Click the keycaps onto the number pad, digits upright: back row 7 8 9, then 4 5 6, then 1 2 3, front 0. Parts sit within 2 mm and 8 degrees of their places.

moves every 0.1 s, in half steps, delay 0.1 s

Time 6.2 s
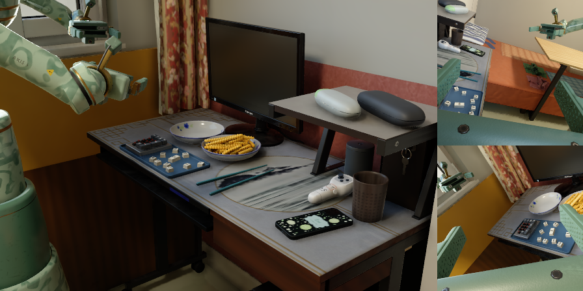C520 R443560528514510599595528484110e382509462 L409555645554506416417491445110e331507660

hold
B501497500
B505490500
R501500498 B510479500
B515468500
B519458500
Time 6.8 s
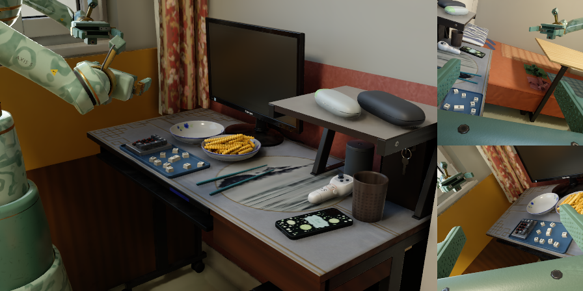C520 R447559525514510599595527484110e385509459 L413555641554506416417491445110e334507657

L505498494 B523450500
B526445500
B528441500
B529438500
B529437500
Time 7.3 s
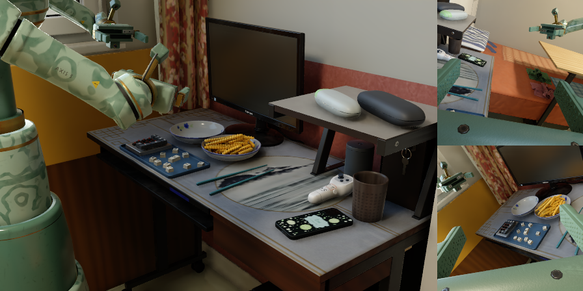C520 R470559504514510599595528484110e406509440 L436555620554506416417491445110e355507637

B528440500
B526444500
B523449500
B520457500
B516466499
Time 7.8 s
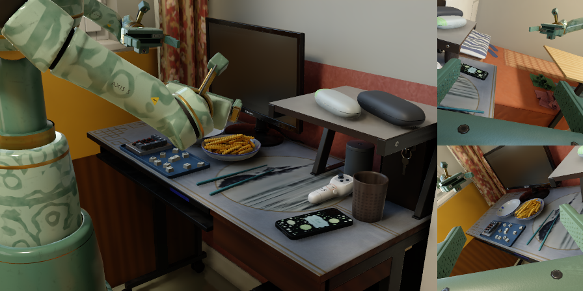C520 R495560481513510599595528484110e431509417 L460555598554507416417491445110e380507615

B511476499
B506487500
hold
hold
hold
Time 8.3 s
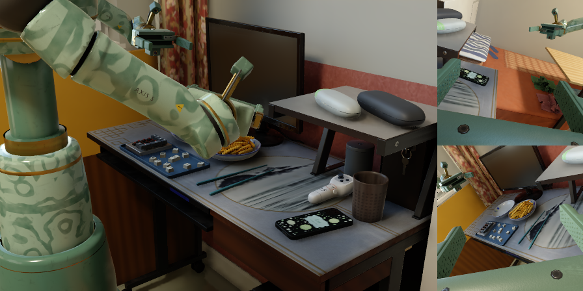C520 R502560475514510599595528484110e440509409 L467555591554507416417491446110e389507607

hold
hold
hold
hold
hold
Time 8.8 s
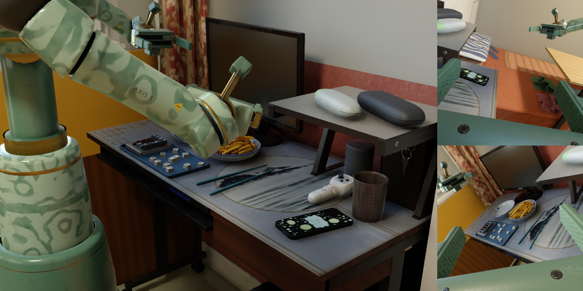C520 R501560475514510599595528484110e439509409 L467555592554507416417491446110e389507607

hold
hold
hold
L503498499
L507498499502500501500
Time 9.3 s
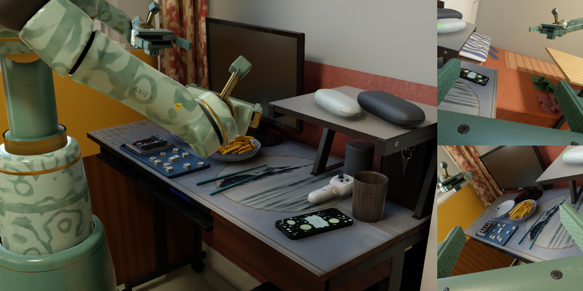C520 R501560475514510599595528484110e439509409 L467555592554506416417491446110e389507607

L514498498504498500500
L524494496504496500500e504496506
L534492494506496501500e506492510
L542490495508494502500e510492511
L549488494508492502500e510492511
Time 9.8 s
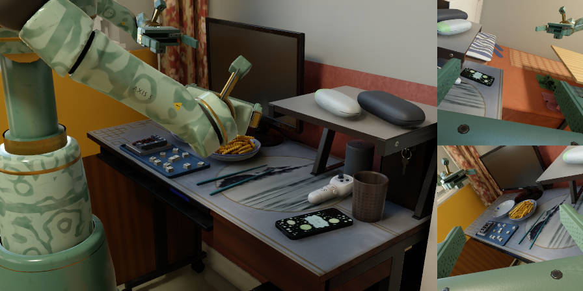C520 R501560475514510599595528484110e439509409 L473554591556510418418493443110e390506608

L557484492507490503500e510490511
L563478488506488505500e512490512
L567474485506486505500e511488514
L569472484504482506500e512486517
L569468484501478507500e512484517
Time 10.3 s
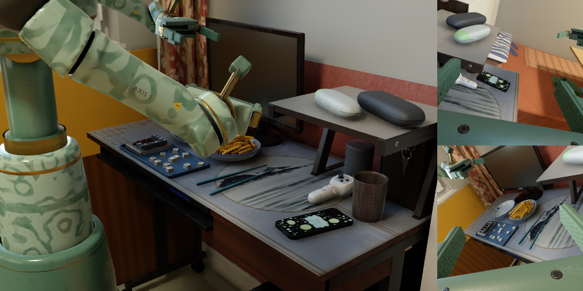C520 R501560475514510599595528484110e439509409 L489549588563517425424494435110e393503611

L568466481498476510500e512482517
L566464478495474511500e514480518
L559466477491470514500e513480519
L552470478487468518500e512478521
L542476478483466521500e512478521
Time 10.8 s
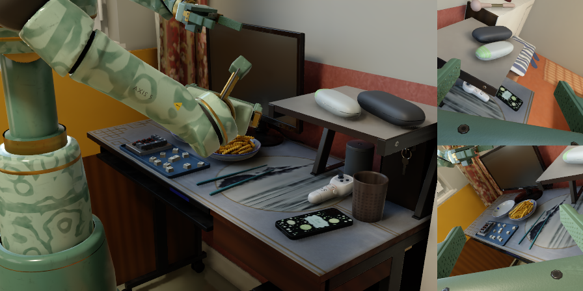C520 R501560475514510599595528484110e440508409 L506540582577521440442483420110e397499615

L531482481483464523500e510476520
L520490485484462525500e510474520
L509498491485460528500
L495508496486460529500
L482516505488458530500
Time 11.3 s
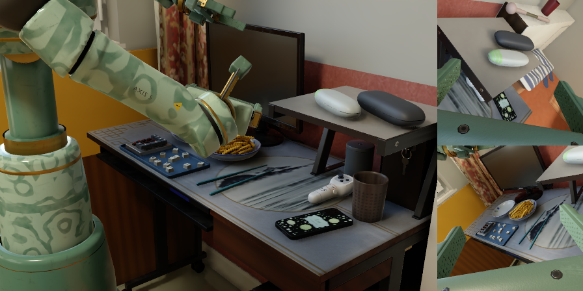C520 R501559475514510599595528484110e439509409 L512537578587533464478460411110e400492621

L468522511490458531500e509470519
L456524519494458532500e510468520
L445526527498458532500e509468519
L435526531503458530500e508470517
L428522535507460528500e508470517
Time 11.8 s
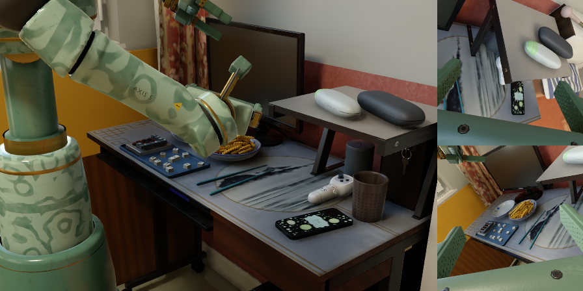C520 R501559475514510599595528484110e439509409 L501544582583556493524455414110e402485626

L423518537510462527500e506472516
L419514541512464526500e505472513
L417508540516468523500e503474512
L419500541517472519500e501476512
L422494539518474517500e501478512
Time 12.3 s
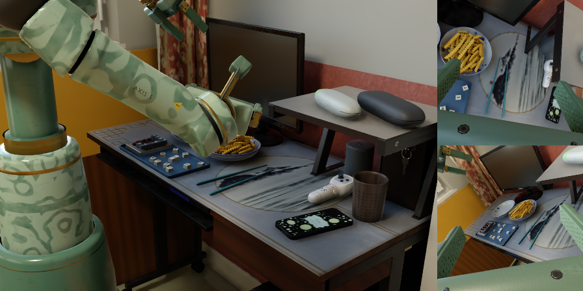C520 R501560475514510599595528484110e440508409 L480547592566572524558472424110e403477630

L429490537519478516500e502480510
L437486535518482513500e501482507
L443484531517486510500e499484506
L450484525515488509500e500486504
L459484521514490507500e501492503
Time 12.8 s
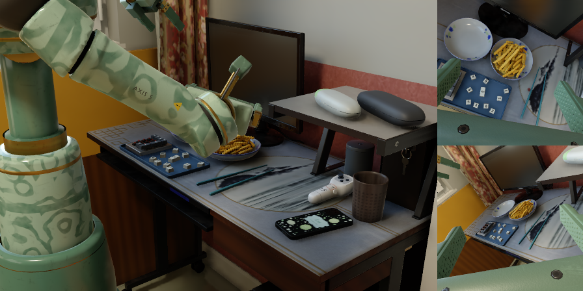C520 R501559475514510599595528484110e439509409 L462544601551573545573491432110e402472632

L470484517513492506500e501494503
L478488514509496504500e502494501
L484492510507498503500e501494503
L490496506
hold
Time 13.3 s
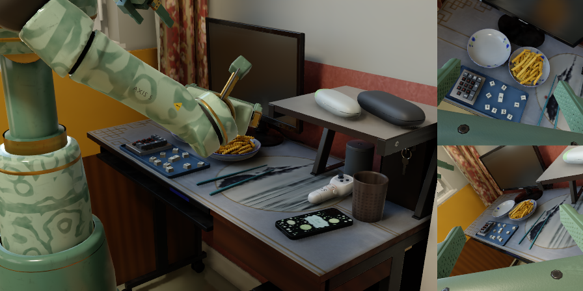C520 R501560475514510599595528484110e439509409 L456541604546571553576500435110e402470633

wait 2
R500502500 L501502498
R500508500e503506499 L500508500e492516498
R500516500e504514497 L500516500e483532499
R500526500e503524495 L497526501e481542498
R498534499e502534496 L498532499e483550499
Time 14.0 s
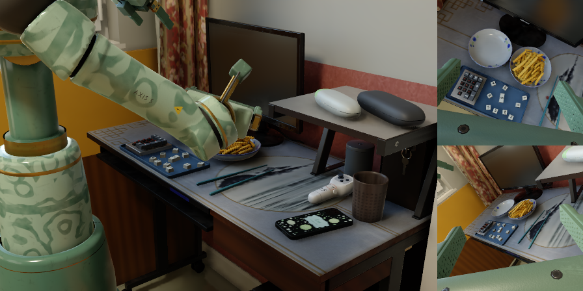C520 R501561475514510599595528484110e440510409 L455543605546571554576500435110e400473633

R500542500e501540498 L500540500e486556498
R500548500e504544500 L500548500e486560496
R500556500e507546503 L500556500e487562494
R500552500e505546504 L500554500e489560495
R500546500e502544501 L500546500e490554498
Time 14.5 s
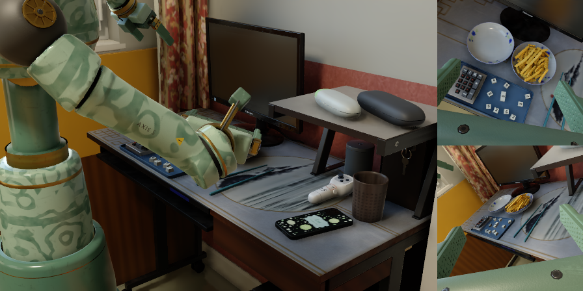C520 R501573475514510599595528484110e441520409 L455555604546571554576500435110e396487632

R500542500e501542498 L500542500e492550498
R498544499e501542498 L498542499e492550498
R500540500e500540496 L500540500e494550499
R500542500e500542496 L500542500e494550499
R500544500e501544498 L500544500e494552499
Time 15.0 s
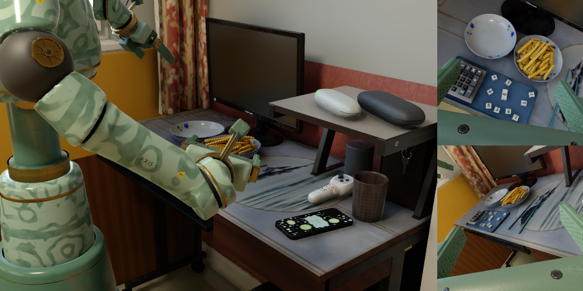C520 R501585475514510599595528484110e442532409 L455567604546571554576500435110e394501632

R498548499e502544501 L500546500e492554498
R500544500e501542498 L500544500e494552499
R500544500e501542498 L497544501e494552499
R500546500e501544498 L497546501e495552497
R498544499e499542497 L500544500e496552498
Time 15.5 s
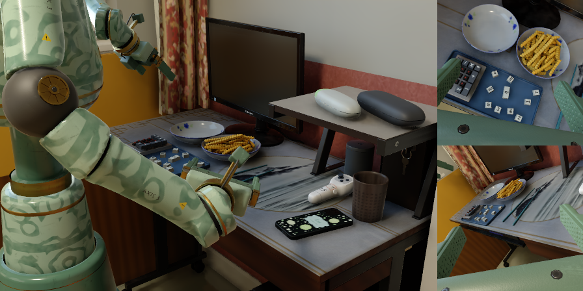C520 R501597475514510599595528484110e442543408 L455579604546571554576500435110e392514632

R498542499e501542498 L500544500e496552498
R500544500e501542498 L500544500e495552497
R500544500e503544499 L498544499e495552497
R500544500e501542498 L500542500e496552498
R500542500e501542498 L500544500e496552498
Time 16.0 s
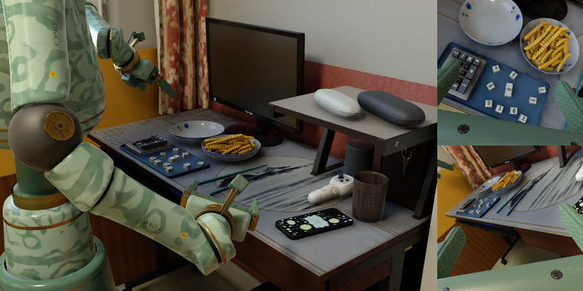C520 R501609475514510599595528484110e442555408 L455590604546571554576500435110e391528632

R500540500e501542498 L500542500e496550498
R500542500e501540498 L498542499e496550498
R500542500e501542498 L500542500e495552497
R500544500e501542498 L500542500e495554497
R500546500e503542499 L500544500e495554497
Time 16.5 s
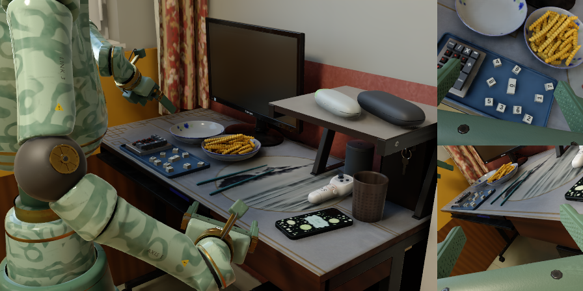C520 R501620475514510599595528484110e443566408 L455602604546571554576500435110e390541631

R498544499e501542498 L500542500e493554497
R500536500e500538496 L500538500e492552498
R500528500e498534490 L498530499e492550498
R500520500e499524493 L498520499e492538498
R500510500e500512496 L500510500e491524496
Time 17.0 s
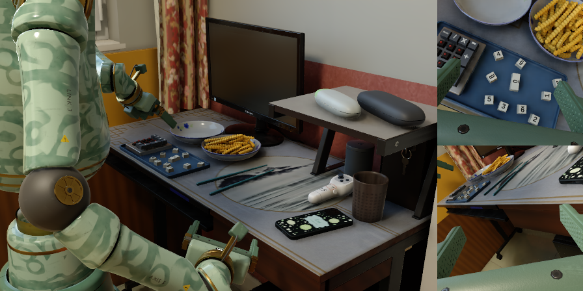C520 R501630475514510599595527484110e443576407 L455612604546571554576500435110e388555631

Le494510495
hold
hold
hold
Le507494503
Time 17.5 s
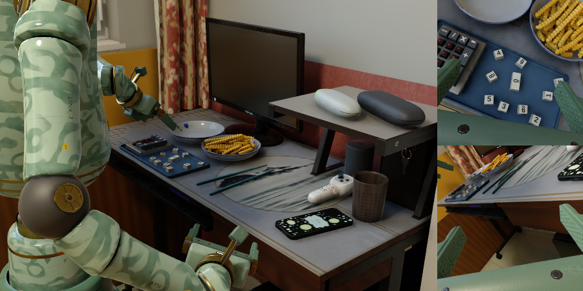C520 R501631475514510599595528484110e443577406 L456613604546571554576500435110e386558631

Le524482511
Le536474517
Le542470518
Le544470514
Le545468512
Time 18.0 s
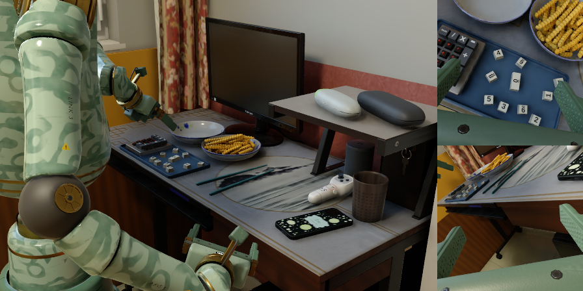C520 R501631475514510599595528484110e443578406 L455613604546571554576500435110e392553634

Le549466510
L501500498e549466508
Le553466505
Le554466503
L500500500500498500460e555466500
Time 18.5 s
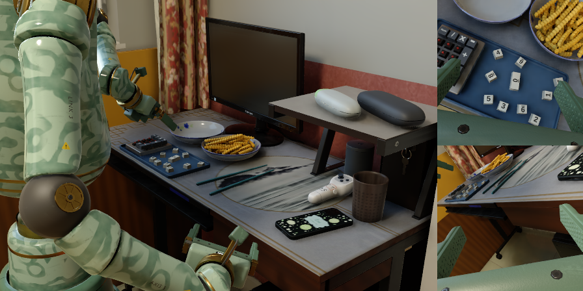C520 R501631475514510599595528484110e443577406 L455613604546571554576500435110e405544636

L500500500499490502460e542482495
L503502499499482502460
L505504498498472504460
L507506499496464503460
L508506497496460503500
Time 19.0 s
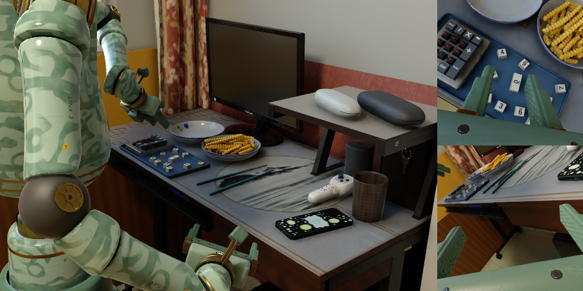C520 R501631475514510599595528484110e443577406 L456614604536572559585501447025e415542634

L510508498496460503500e534518479
L511508496496460500500e543504478
L511508496496460500500
L511506496496460500500
L509508495496460500500
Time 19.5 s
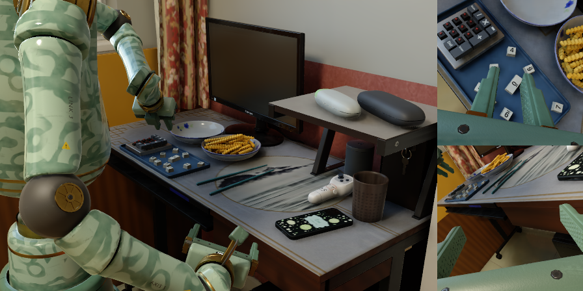C520 R501631475514510599595528484110e443577406 L459616604513574566598500481026e424546629

L511506496496460500500
L511508496496460500500
L511508496496460500500
L509508495496462500500
L509506495496462500500
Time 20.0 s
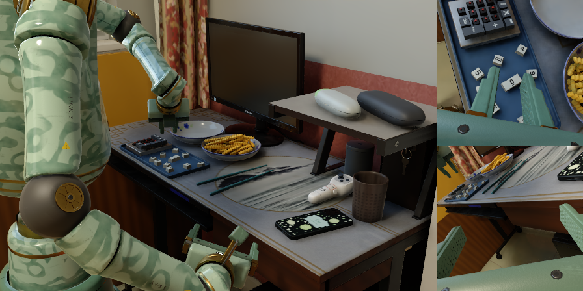C520 R501631475514510599595528484110e443577406 L462618603489577563599500517026e431546624

L509506495496460498500
L511508496496460498500
L511508496495460497500
L509508495495460497500
L509508495497460496500
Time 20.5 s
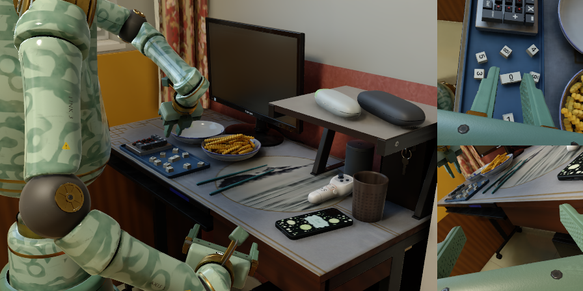C520 R501631475514510599595528484110e443577406 L464620602469579552586501551026e436545621

L511508494497462496500
L511506494497462496500
L511506496497460496500
L511508494497460496500
L510508494497460496500e498512495
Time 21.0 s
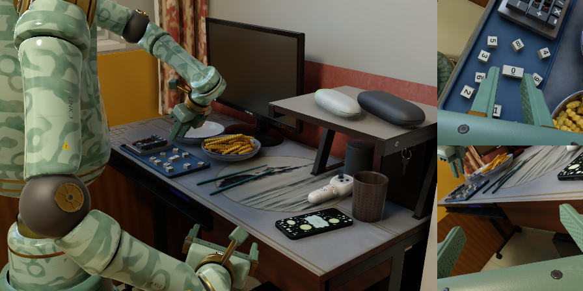C520 R501631475514510599595528484110e443577406 L467622600455581537563500578026e439545618

L510508494497460496500e495516496
L509508495497460496500
L511508494498462495500
L511508494498462495500
L511508494498460495500
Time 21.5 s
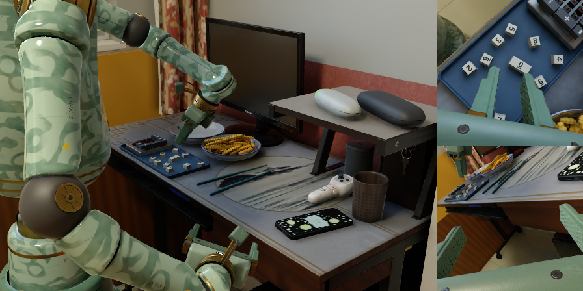C520 R501631475514510599595528484110e443577406 L470625599448584517531500595026e439548617

L511508494500460496500
L511508494500460496500
L512508493500462496500
L512506493500460496500
L512506493500460496500
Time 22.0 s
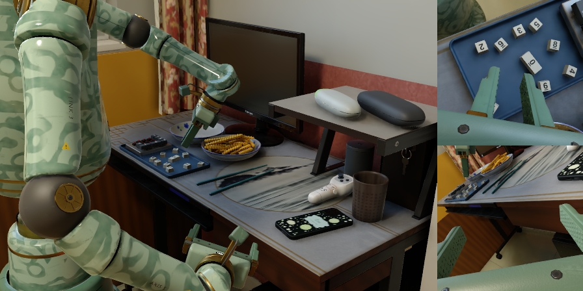C520 R501631475514510599595528484110e443577406 L474627597448585497496500600026e439548617

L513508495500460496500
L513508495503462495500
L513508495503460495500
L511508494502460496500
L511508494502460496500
